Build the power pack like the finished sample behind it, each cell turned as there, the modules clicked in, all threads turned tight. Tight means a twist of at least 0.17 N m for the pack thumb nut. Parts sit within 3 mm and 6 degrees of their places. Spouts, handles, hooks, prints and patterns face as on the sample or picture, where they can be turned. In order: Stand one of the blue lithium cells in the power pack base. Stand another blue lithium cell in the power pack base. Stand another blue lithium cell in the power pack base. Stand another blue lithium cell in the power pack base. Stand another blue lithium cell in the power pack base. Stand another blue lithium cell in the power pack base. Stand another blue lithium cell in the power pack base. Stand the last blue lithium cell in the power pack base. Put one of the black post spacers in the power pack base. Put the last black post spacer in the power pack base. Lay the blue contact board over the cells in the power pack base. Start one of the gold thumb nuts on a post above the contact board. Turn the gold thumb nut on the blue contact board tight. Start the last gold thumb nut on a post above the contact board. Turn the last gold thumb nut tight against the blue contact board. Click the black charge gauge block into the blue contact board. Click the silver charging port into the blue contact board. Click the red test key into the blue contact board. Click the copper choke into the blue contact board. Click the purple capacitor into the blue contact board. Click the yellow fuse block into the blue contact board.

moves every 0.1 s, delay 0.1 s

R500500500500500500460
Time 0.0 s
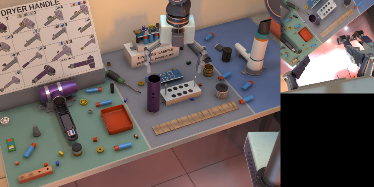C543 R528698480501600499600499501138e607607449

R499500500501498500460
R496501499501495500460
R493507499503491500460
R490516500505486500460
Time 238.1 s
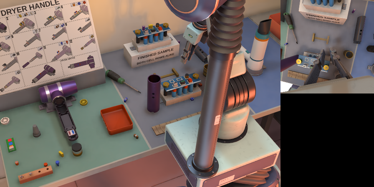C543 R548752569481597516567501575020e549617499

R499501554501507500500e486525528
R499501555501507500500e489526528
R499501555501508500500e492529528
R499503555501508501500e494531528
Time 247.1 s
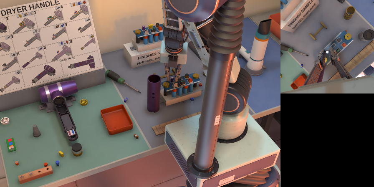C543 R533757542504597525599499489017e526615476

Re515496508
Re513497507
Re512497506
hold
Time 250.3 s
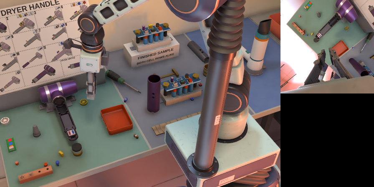C543 R460727485492600500504501600017e538608462

R469515476500481499500
R470519477500481499500
R471523478500481499500
R473527480500481499500
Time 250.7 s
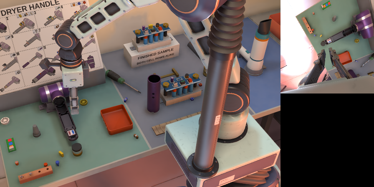C543 R447734475495600498475501597017e524613462

R476530482501481499500
R480533485501481499500
R484536488501481499500
R487539490501481499500
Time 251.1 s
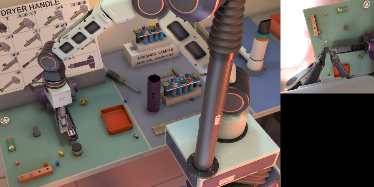C543 R437748467499600498448501586017e510623463

R491541493501481499500
R494540495501482499500
R497532498501486500500
R499523499501490500500
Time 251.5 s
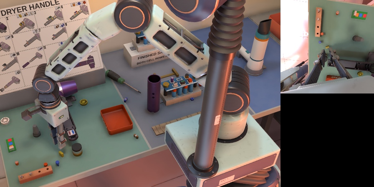C543 R433765465501600499427502568017e498634464

R500513501
R500507500
hold
hold
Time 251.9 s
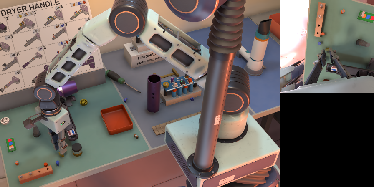C543 R433771464501600500423501564017e495638465

hold
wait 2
R500507501500500501512
R500513501
R500514501
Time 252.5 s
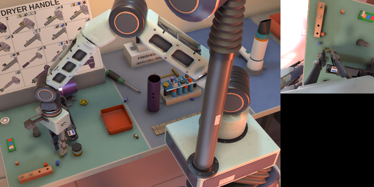C543 R433773465500600500423501564024e495639465

R499510500
R500506500
hold
hold
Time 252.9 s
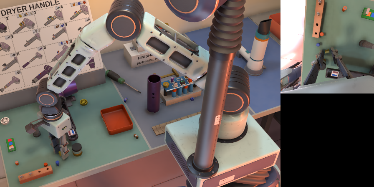C543 R433777465500600500423501564029e493641465

hold
R500500500500500500471
hold
hold
hold
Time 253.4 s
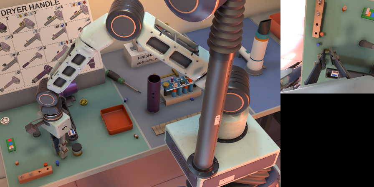C543 R433776465500600500423501564017e493641465

hold
hold
hold
hold
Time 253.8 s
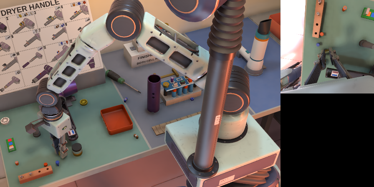C543 R433776465500600500423501564016e493641465

R500493500500501500500
R500482500500503500500
R502468501500508500500
R505455503500514500500e522473491
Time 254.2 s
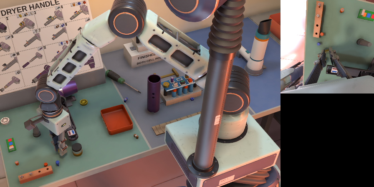C543 R433771465500600500426500567016e494639465

R509447506500517500500
R514447509500518499500
R519450514500519499500
R524453518500519499500
